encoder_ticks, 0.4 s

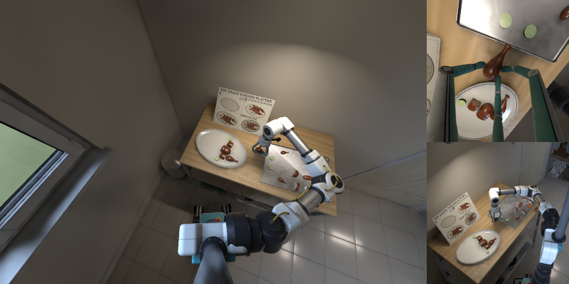R joints 63 65 -58 98 -101 98 59, 496 -344 88, 0 0 -100, -87 50 0, 31, tips 0 -40 200, 12 6 199, -11 7 199. Torso joints 378. Base. Camera 63 -14 1035, 49 -1 -87, -4 -100 -1
2764,2786,1391,3162,896,3158,2719,31,0,-40,200,12,6,199,-11,7,199,378,0,0,2048

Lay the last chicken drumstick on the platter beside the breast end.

2804,2603,1373,3115,841,3209,2970,17,0,-33,199,12,2,198,-10,1,197,378,0,0,2048
